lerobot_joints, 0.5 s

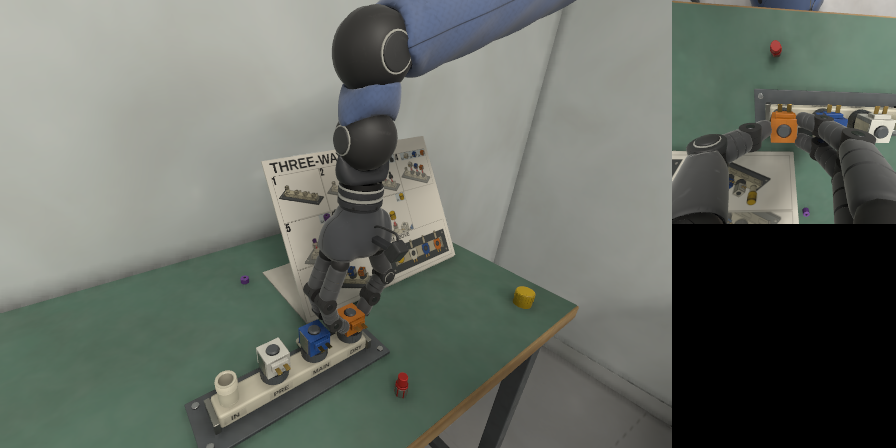R joints 100 38 -115 115 -68 -1 88, 670 -167 84, 0 4 -100, 22 97 4, 29, tips 0 -27 176, 15 24 178, -15 25 177. Torso joints 782. Base. Camera 412 152 439, 60 -66 -45, -73 -68 2
{"j1.pos": 100.0, "j2.pos": 38.1, "j3.pos": -114.9, "j4.pos": 115.4, "j5.pos": -67.6, "j6.pos": -0.6, "j7.pos": 88.4, "grip.pos": 19, "thumb_x.pos": 0.0, "thumb_y.pos": -26.6, "thumb_z.pos": 175.6, "index_x.pos": 15.2, "index_y.pos": 24.2, "index_z.pos": 177.6, "middle_x.pos": -15.2, "middle_y.pos": 24.8, "middle_z.pos": 177.3, "t1.pos": 781.8, "forward.pos": 0.0, "left.pos": 0.0, "turn_left.pos": 0.0}

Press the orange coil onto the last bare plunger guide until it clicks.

{"j1.pos": 100.0, "j2.pos": 37.7, "j3.pos": -115.9, "j4.pos": 114.9, "j5.pos": -66.6, "j6.pos": -0.9, "j7.pos": 88.2, "grip.pos": 9, "thumb_x.pos": 0.0, "thumb_y.pos": -1.8, "thumb_z.pos": 165.3, "index_x.pos": 15.2, "index_y.pos": 3.5, "index_z.pos": 169.9, "middle_x.pos": -15.2, "middle_y.pos": 5.2, "middle_z.pos": 169.7, "t1.pos": 779.5, "forward.pos": 0.0, "left.pos": 0.0, "turn_left.pos": 0.0}
